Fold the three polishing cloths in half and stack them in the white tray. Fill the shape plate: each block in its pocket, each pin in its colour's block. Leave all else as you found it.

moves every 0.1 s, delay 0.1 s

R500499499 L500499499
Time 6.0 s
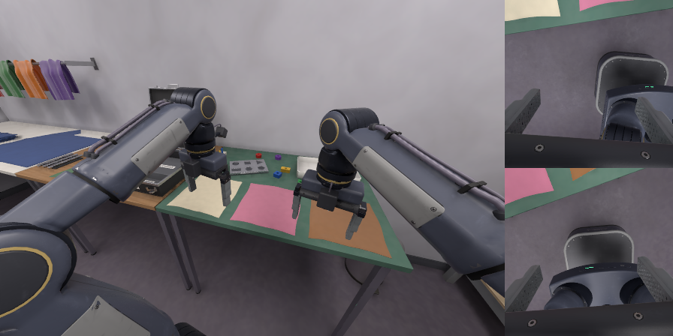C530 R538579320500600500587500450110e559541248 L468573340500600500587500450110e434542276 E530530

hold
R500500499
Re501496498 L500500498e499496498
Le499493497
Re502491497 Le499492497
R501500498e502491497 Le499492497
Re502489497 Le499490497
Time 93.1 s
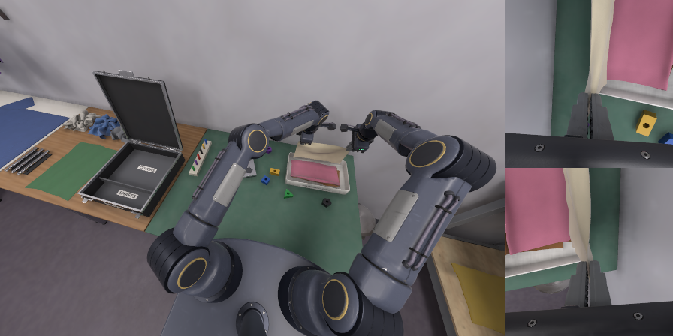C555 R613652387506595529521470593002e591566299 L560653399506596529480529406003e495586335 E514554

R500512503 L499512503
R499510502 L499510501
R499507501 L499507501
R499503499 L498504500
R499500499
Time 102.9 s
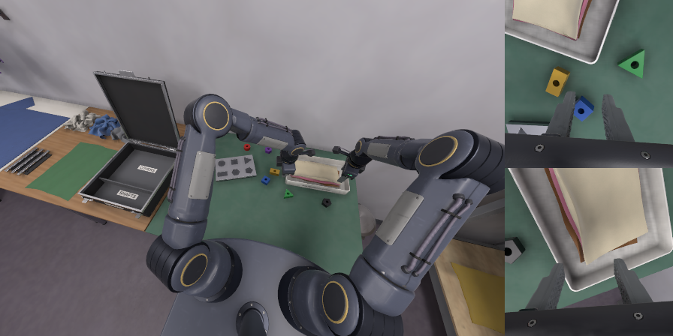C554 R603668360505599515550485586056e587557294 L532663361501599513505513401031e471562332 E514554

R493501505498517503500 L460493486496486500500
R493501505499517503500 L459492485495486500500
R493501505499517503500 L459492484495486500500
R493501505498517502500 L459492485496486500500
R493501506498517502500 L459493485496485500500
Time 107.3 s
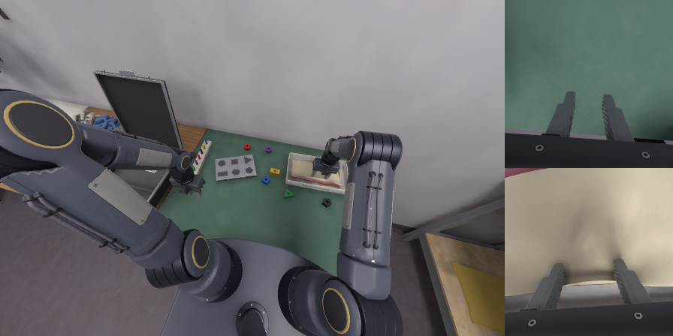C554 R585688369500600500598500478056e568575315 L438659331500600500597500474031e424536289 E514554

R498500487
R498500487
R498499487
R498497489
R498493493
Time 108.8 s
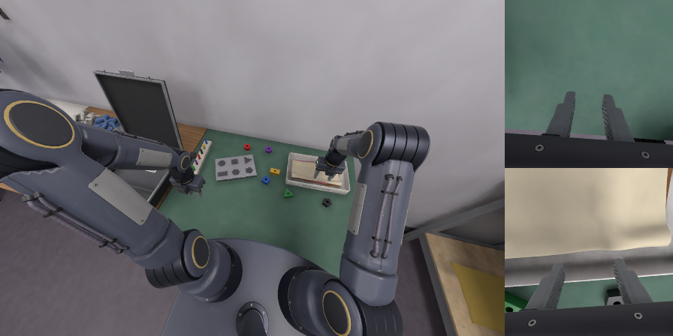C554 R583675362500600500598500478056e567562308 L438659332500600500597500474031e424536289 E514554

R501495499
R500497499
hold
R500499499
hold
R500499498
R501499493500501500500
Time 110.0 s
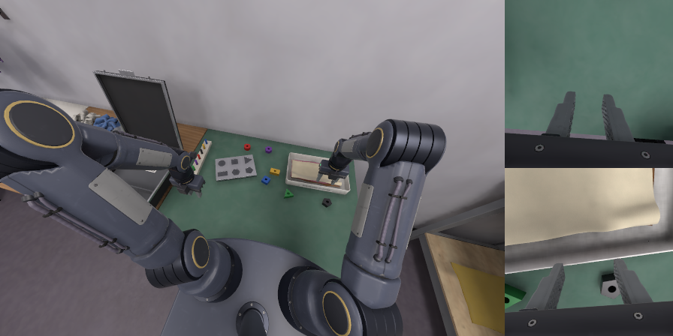C554 R585674353500600500596500471056e568557303 L438659331500600500597500474031e424536289 E514554

R505503473500508500500
R504507474500508500500
R504512477500506500500
R504515480500504500500
R504515484500503500500
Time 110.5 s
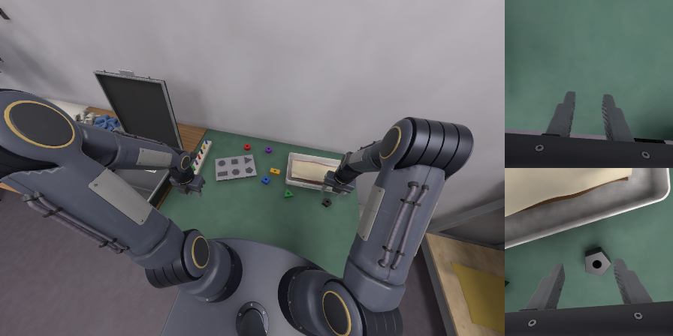C554 R587676341500600500591500459056e570553299 L438659332500600500597500474031e424536289 E514554

R502512489500502500500
R501505495500501500500
R500501498
hold
hold
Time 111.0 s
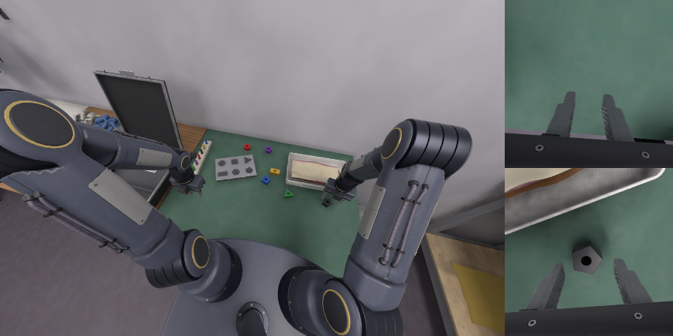C554 R588682335500600500589500455056e572555300 L438659332500600500597500474031e424536289 E514554

hold
R500504499
R500509499
R500511499
R500511499
R500511499500500499500
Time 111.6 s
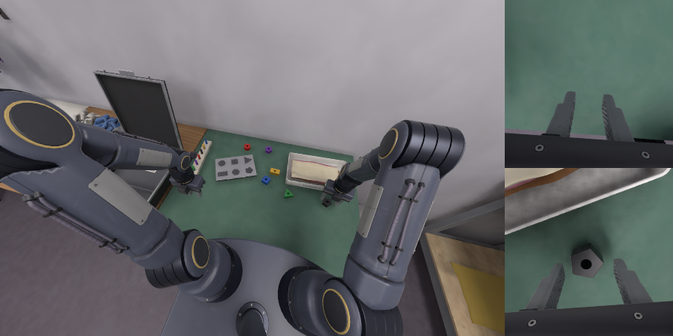C554 R588685335500600500589500455056e572557302 L438659332500600500597500474031e424536289 E514554

R500510499
R500505499
R500501499
hold
hold
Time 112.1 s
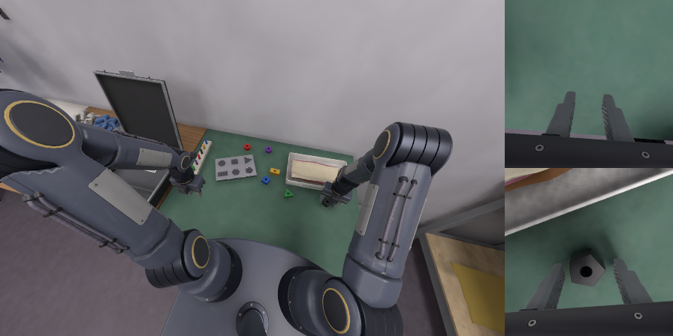C554 R588689335500600500589500455056e572560305 L438659332500600500597500474031e424536289 E514554

R500500499500500500460
R500500499500500500460
R500499499500500500460
hold
R501499499500500500460
R501500499500500500490
R500500499500500500490
R500500499500500500490
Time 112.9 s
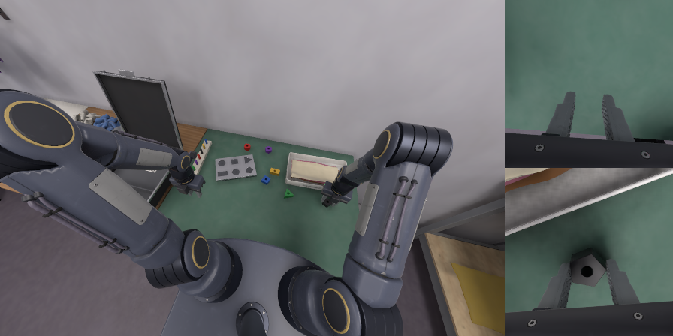C554 R588689335500600500589499455039e572560305 L438659332500600500597500474031e424536289 E514554

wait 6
R500494499
R499487499
R496480499
R491477499501498501500
R480481498501494501500
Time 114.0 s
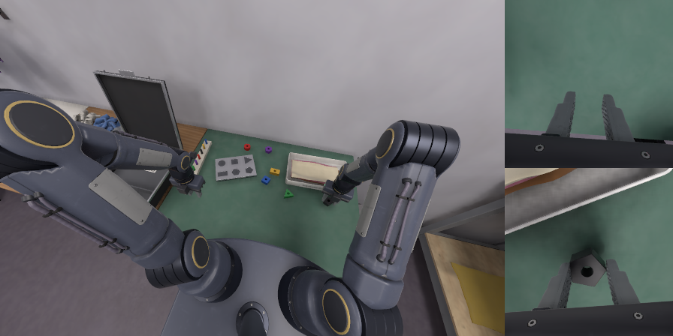C554 R587685335500600500589500455039e571556302 L438659332500600500597500474031e424536289 E514554

R469487496500490500500
R461491494500488500500
R460493494500488500500
R459494495500488500500
R458494495500488500500
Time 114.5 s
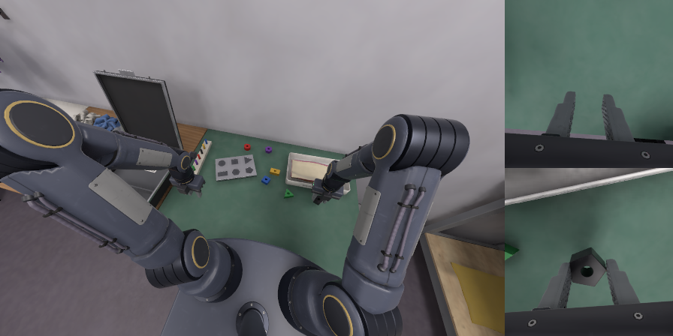C554 R573678333500600500595500469039e562550298 L438659332500600500597500474031e424536289 E514554

R459495497500488500500
R459497500500489501500
R458499503500489501500e473501502
R459500505500489500500e472503502
R459500505500489500500e474504502
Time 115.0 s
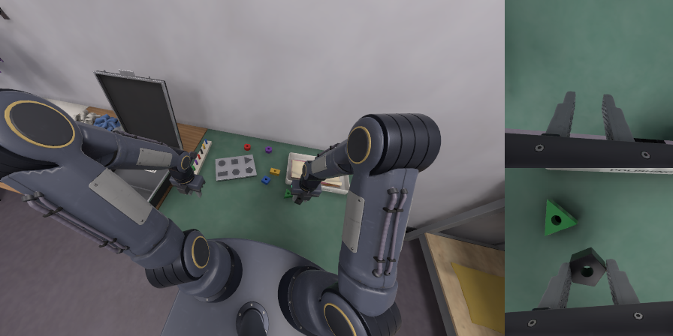C554 R548676333499600500600501492039e548548297 L438659332500600500597500474031e424536289 E514554

R460500505500490500500e477504501
R464499504500491500500e480504501
R469500504500492501500e483505501
R476499503500493501500e488504500
R484500501500495500500e492503500
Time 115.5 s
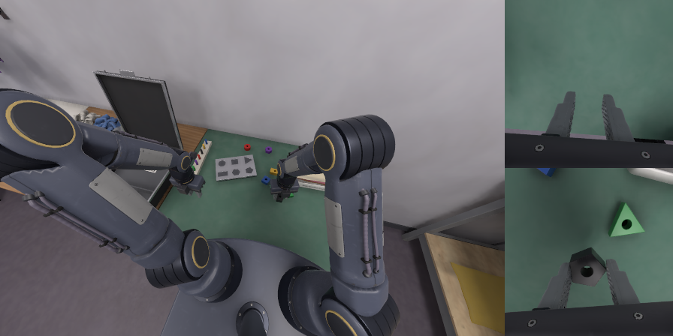C554 R528676336500600500599500511039e536550297 L439659332500600500597500474031e425536289 E514554

R492499501
hold
hold
hold
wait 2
B506506500
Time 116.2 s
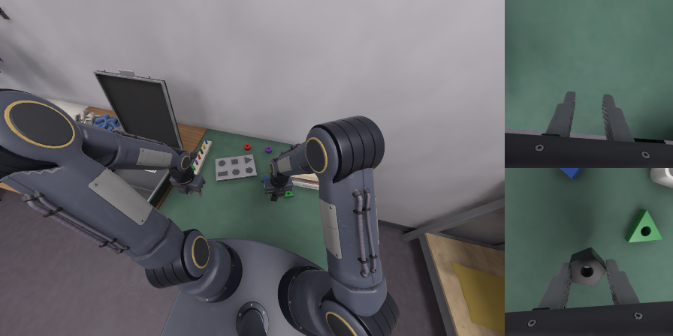C554 R524676337500600500599500515039e534551297 L439659332500600500597500474031e425536289 E514554

B515516500
B524527500
B532535500
B537541499
B539543499
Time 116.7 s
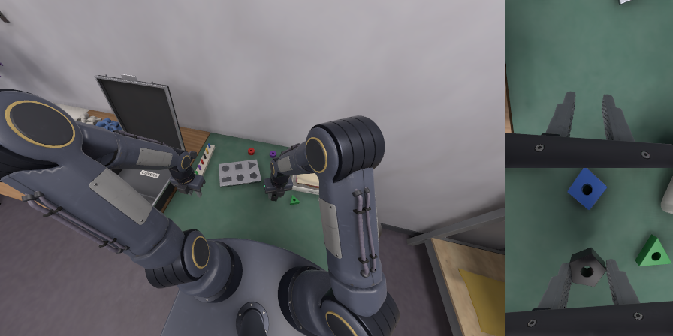C554 R523676338500600500599500515039e534551298 L438659332500600500597500474031e424536290 E514554

B538541500
B535538500
B528531500
B520522500
B510511500
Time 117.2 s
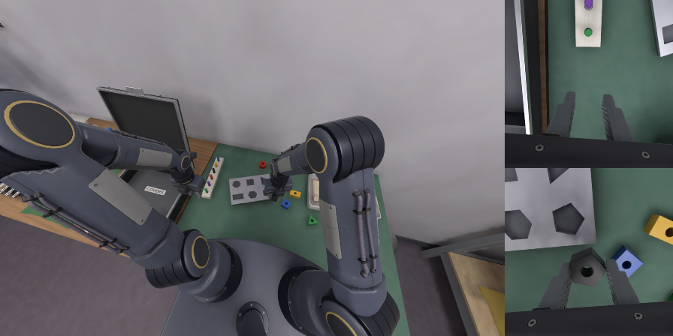C555 R524676337500600500599500515039e533551298 L439659331500600499597500474031e424536289 E514554

hold
hold
hold
hold
hold
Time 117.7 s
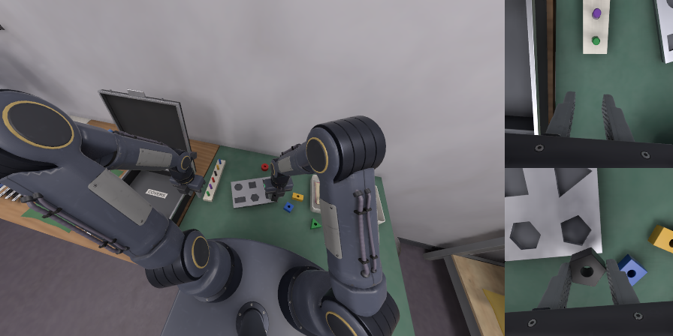C554 R524676337500600500599500515039e534551297 L439659332500600500597500474031e424536289 E514554

hold
hold
R498501502
R496504506
R494506509
R494507511500499500500
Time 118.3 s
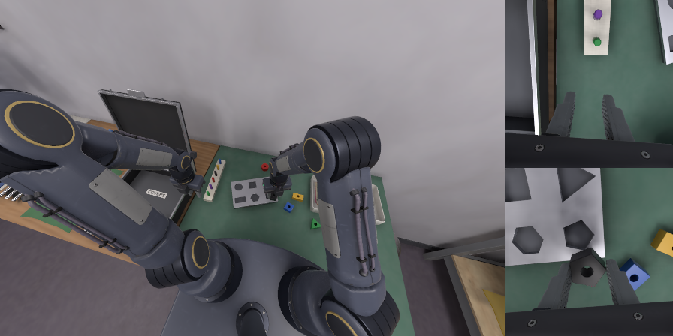C554 R523677338500600500599500515039e533552298 L439659332500600500597500474031e425536289 E514554

R494509510
R495510508
R497510505501500500500
R498509503
hold
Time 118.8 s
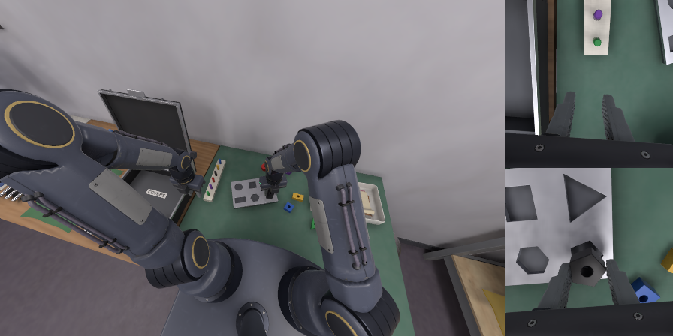C554 R520682344500600500599500516039e530558303 L439659332500600500597500474031e425536289 E514554

R500501499
hold
hold
R501500499
R501501499
R501502499
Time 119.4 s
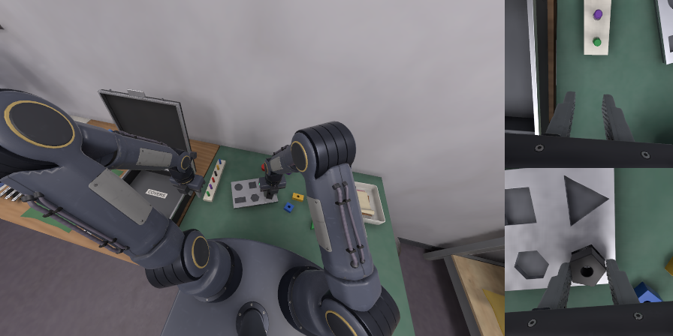C554 R519684344500600500599500516039e530559304 L439659332500600500597500474031e425536289 E514554

R500502499
R500502499
hold
R501502499
R501502499
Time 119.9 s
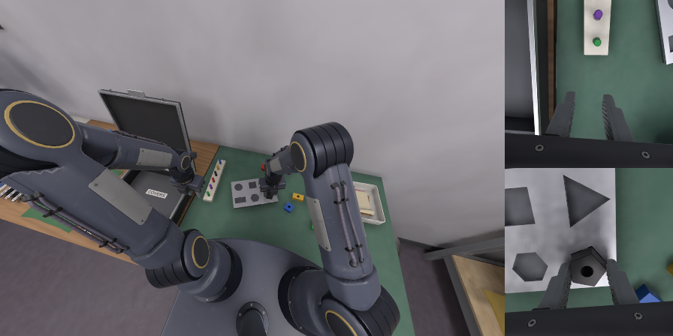C554 R519685344500600500599500516039e530560304 L439659332500600500597500474031e425536289 E514554

R501502499
R500502499
R500502499
R500502499
R501502499
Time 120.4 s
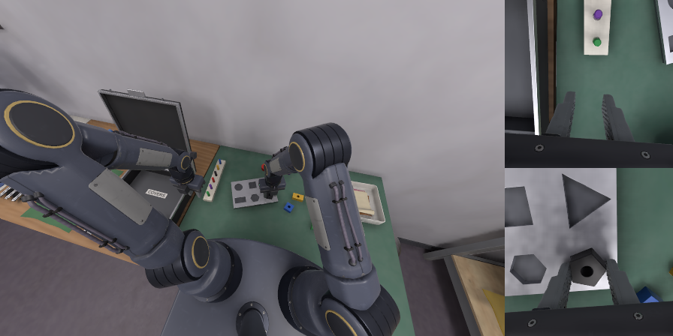C554 R519687344500600500599500516039e529561305 L439659332500600500597500474031e425536289 E514554

R501499499
hold
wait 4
R500500499500500500513
hold
hold
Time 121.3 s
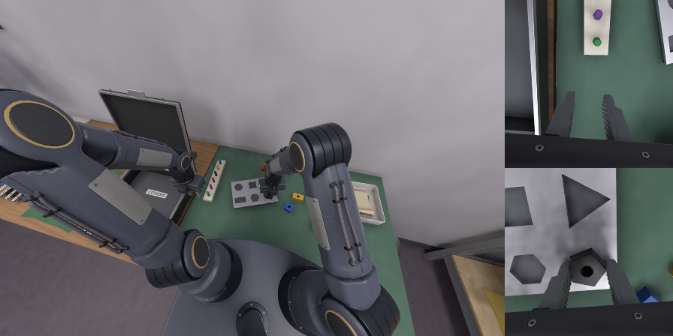C554 R519687344500600500599500516039e529561305 L439659332500600500597500474031e425536289 E514554

hold
R501499499
hold
hold
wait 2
R501494499
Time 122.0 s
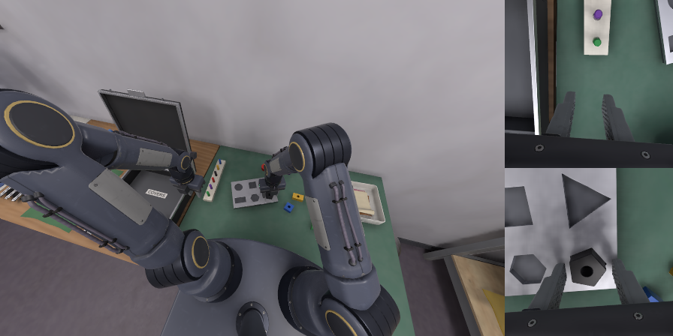C554 R519687344500600500599500516052e529561305 L439659332500600500597500474031e425536289 E514554

R501488499
R502483498500502500500
R504481496500504500500
R509486493500509500500
R514494491500513500500
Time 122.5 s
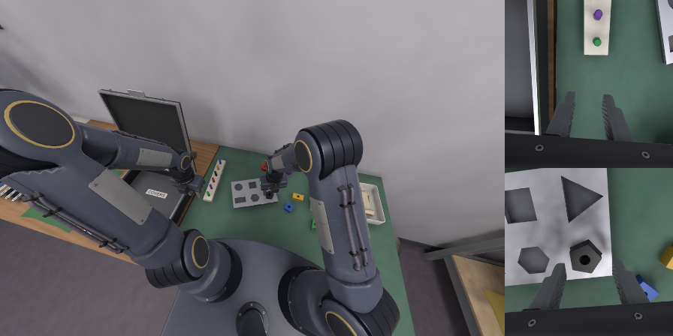C554 R520680343500600500599500511052e531556302 L439659332500600500597500474031e425536289 E514554

R516498490500515500500
R516499489500516500500
R517499488500516500500
R516498488500516501500
R516498489500515500500
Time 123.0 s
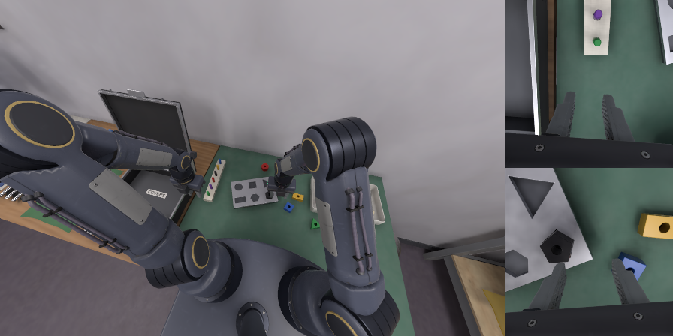C554 R529679338500600500598500483052e533553299 L439659332500600500597500474031e425536289 E514554

R516499489500515500500
R516499488500515500500
R517499488500516500500
R515502490500515500500
R514507490500514500500
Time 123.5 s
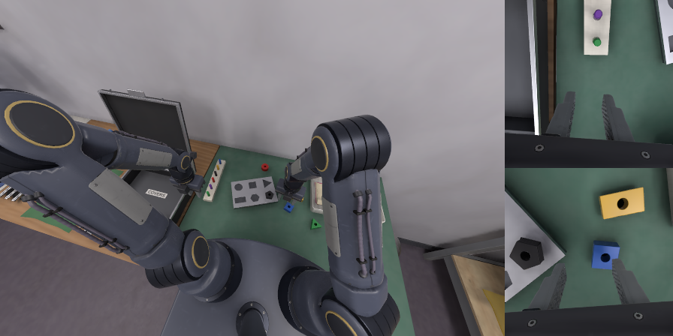C554 R537679332500600500589500455052e536550297 L439659332500600500597500474031e425536289 E514554

R511510492500510500500
R508511494500507500500
R504507496500504500500
hold
hold
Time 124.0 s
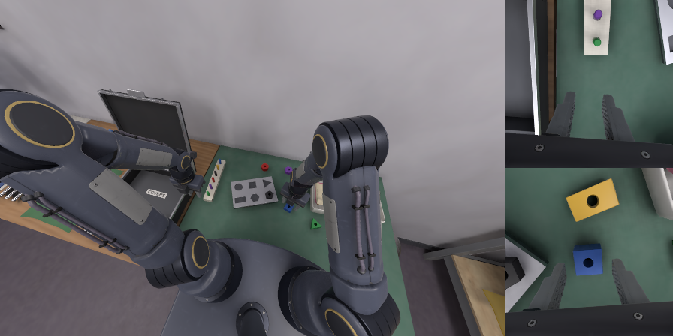C554 R541683329500600500582500442052e537552299 L439659332500600500597500474031e425536289 E514554

hold
R500506499
R500512499
R500515499
R500513499
R500508499
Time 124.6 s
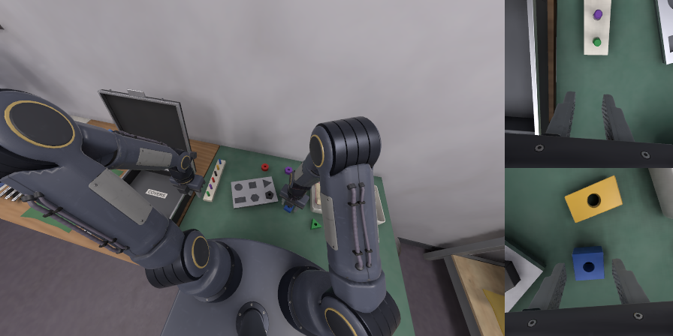C554 R541687329500600500582500443052e537555303 L439659332500600500597500474031e425536289 E514554

hold
R501499499
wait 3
R500500499500500500460
R500500499500500500460
R500499499500500500460
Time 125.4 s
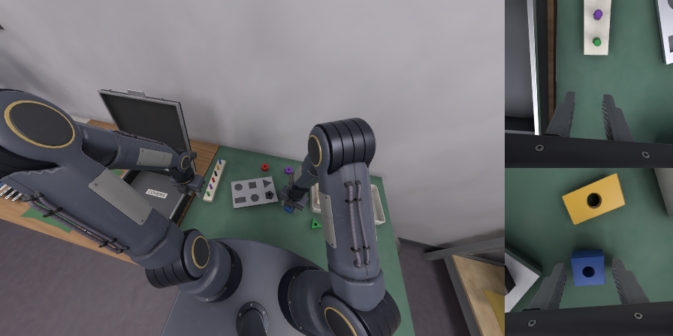C554 R541690329500600500582500443052e537557304 L438659332500600500597500474031e425536289 E514554

R501499499
hold
R501500499500500500463
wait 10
R500494499
R499488500
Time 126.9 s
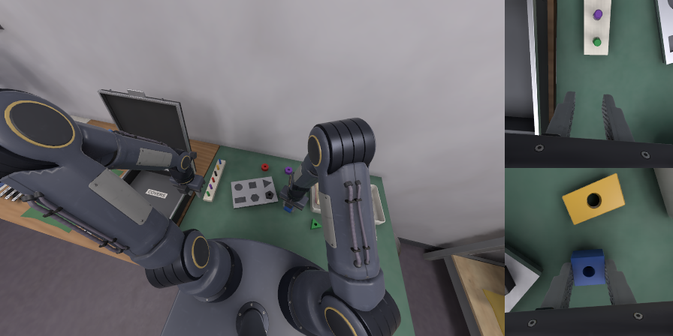C554 R541690329500600500582500443035e537557304 L439659332500600500597500474031e425536289 E514554

R498481500
R496478502501499500500
R488480507501494500500
R480485513500489500500
R476491517500487500500
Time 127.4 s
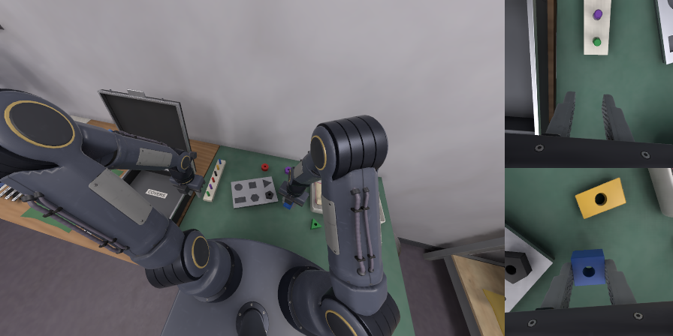C554 R539682330500600500583500444035e535551298 L438659332500600500597500474031e424536289 E514554

R475497517500486500500
R475500516500486500500
R475499516501486500500
R475499516501485500500
R476499516500486500500
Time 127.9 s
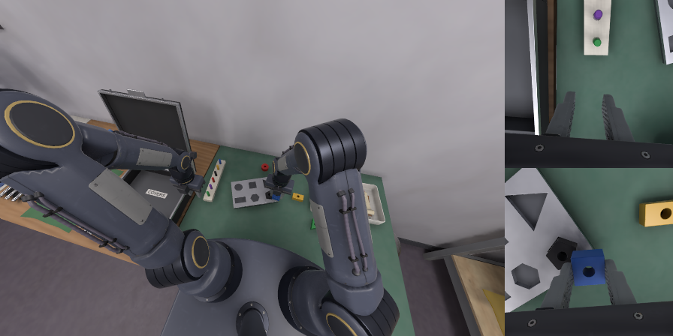C554 R524679341500600500595500469035e529554298 L439659332500600500597500474031e425536289 E514554

R475500517500486501500
R475499517500486501500
R476499516500486500500
R476499516501486500500
R476499516501486500500
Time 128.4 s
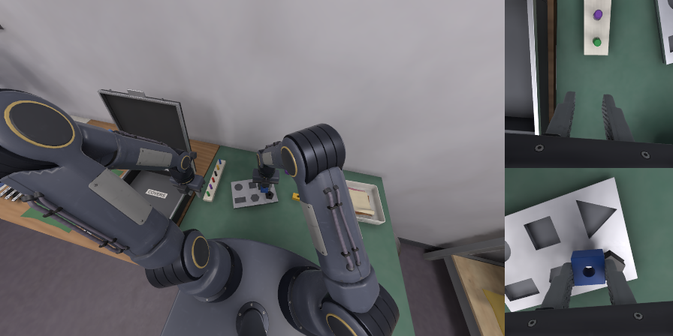C554 R512679349500600500600500493035e524559302 L439659332500600500597500474031e425536289 E514554

R476500516500486500500
R479505513500490501500
R485510510501495501500
R492511505
R496510502
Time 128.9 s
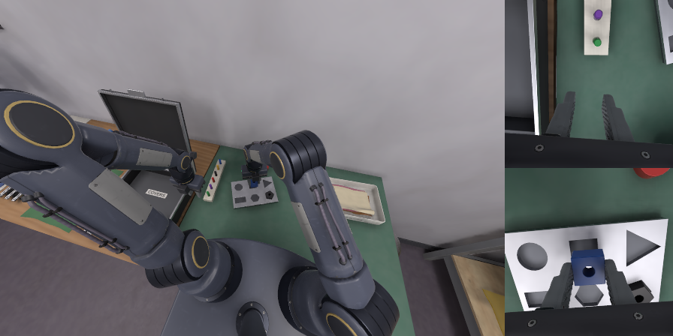C554 R499681358500600500599500516035e520567306 L439659332500600500597500474031e425536289 E514554

R499506500500500500500
hold
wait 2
R501500499
R501501499
R501502499
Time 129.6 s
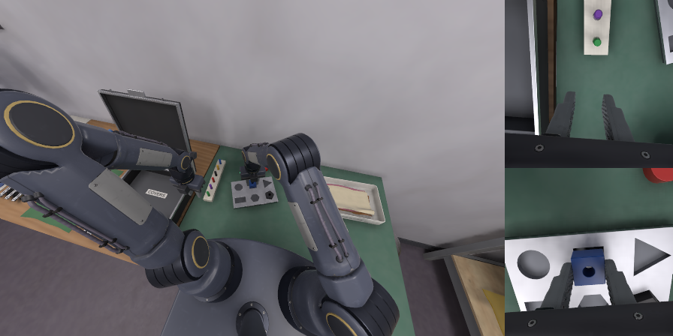C554 R498684359500600500599500516035e519570307 L439659332500600500597500474031e425536289 E514554

R501502499
R501502499
R500502499
R500501499
R500501499
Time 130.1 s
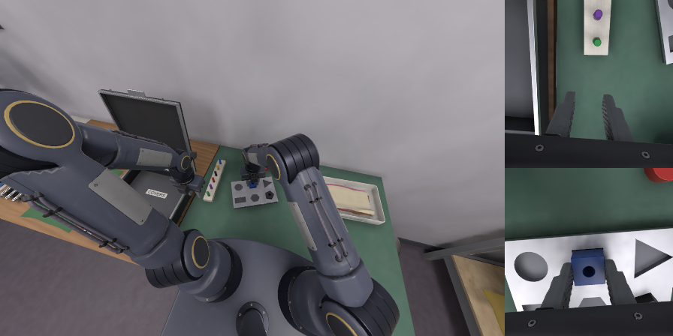C554 R498686359500600500599500516035e519571308 L439659332500600500597500474031e425536289 E514554

R501502499
R501502499e496503500
R501502499
R500501499
R501502499
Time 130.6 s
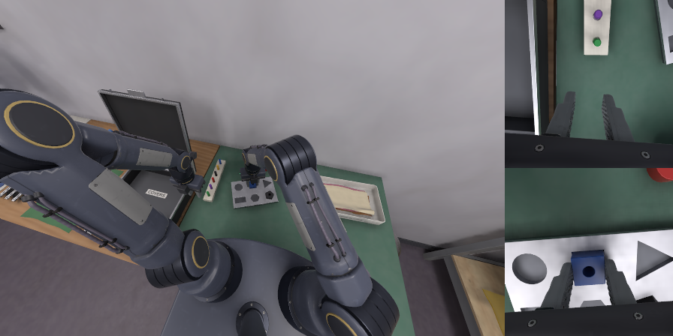C554 R498687359500600500599500516035e518572308 L439659332500600500597500474031e425536289 E514554

hold
R501499499
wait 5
R500499499500500500531
hold
hold
hold
hold
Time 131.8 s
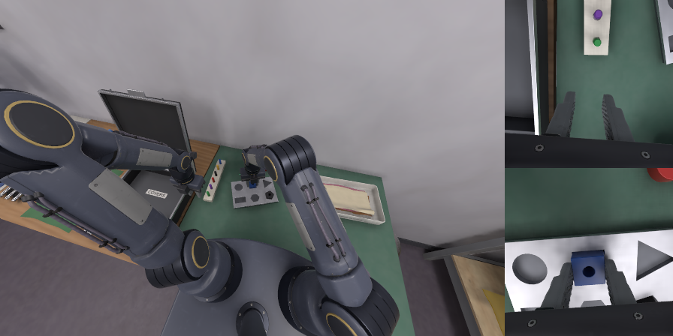C554 R498687359500600500599500516035e518572308 L439659332500600500597500474031e425536289 E514554

hold
hold
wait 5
R501498499
R501493499
R502488499
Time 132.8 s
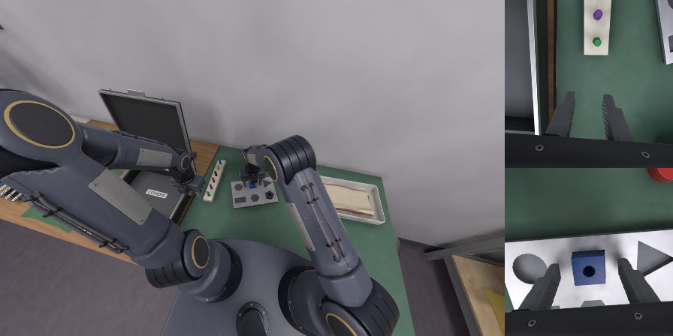C554 R498687359500600500599500516066e518572308 L439659332500600500597500474031e425536289 E514554

R505483498
R510482496500502500500
R521487493500505500500
R532494490500508500500
R538498489500509500500
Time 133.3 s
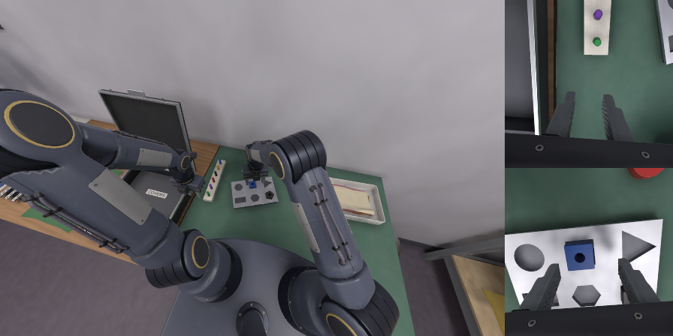C554 R503680358500600501599500513066e521565305 L439659332500600500597500474031e425536289 E514554

R537499489500509500500
R537498489500509500500
R536498488500509500500
R537498488499509500500
R538499488499509500500
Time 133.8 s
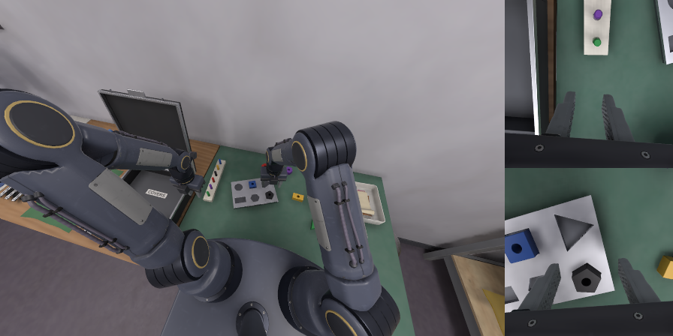C554 R522679352500600501600500496066e531558304 L439659332500600500597500474031e425536289 E514554

R538499489500509500500
R537498489500509500500
R537498489500509499500
R537500488500509499500
R530504490500508500500
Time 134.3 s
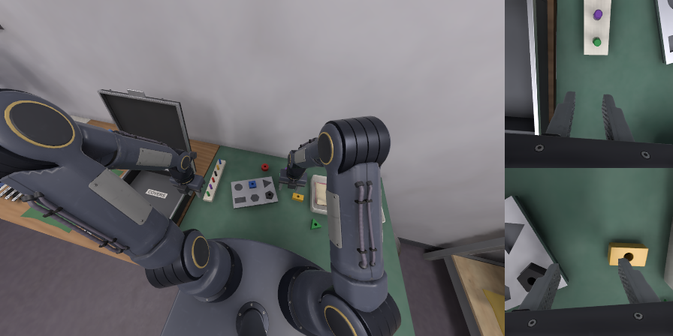C554 R542678346500600500598500479066e542554303 L438659332500600500597500474031e424536289 E514554

R523509493500506500500
R515511495500504500500
R509509497500503500500
R504505498
hold
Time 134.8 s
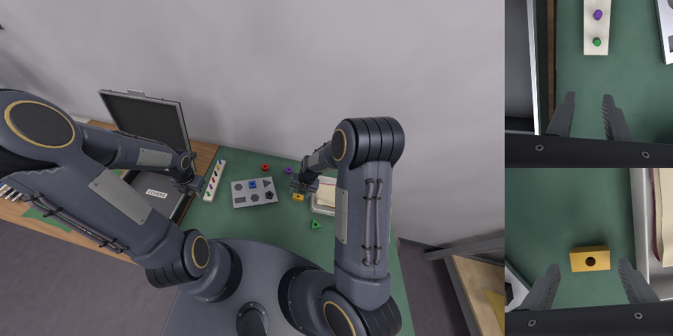C554 R553683343500600500595500469066e549556304 L438659332500600500597500474031e424536289 E514554

hold
R500500499
R500505499
R500511498
R500514498
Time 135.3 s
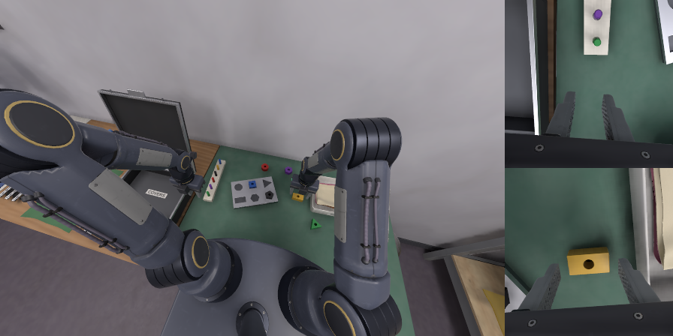C554 R554685343500600500595500468066e549557306 L438659332500600500597500474031e424536289 E514554

R500513498
R500508499
hold
R500499499
hold
R500499499501500500460
